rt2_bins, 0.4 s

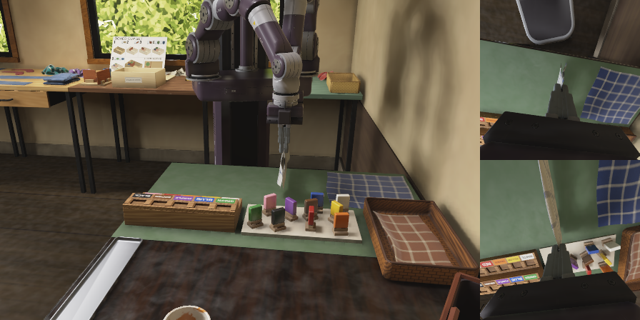R 526 -30 162, 1 0 -100, 36 93 1, 2. L 344 39 161, 0 0 -100, 36 93 0, 2. Base. Camera 1518 -372 525, -91 20 -36, 21 98 0

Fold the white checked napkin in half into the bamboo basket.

0 132 137 155 128 128 134 248 130 133 155 127 128 133 251 128 128 128
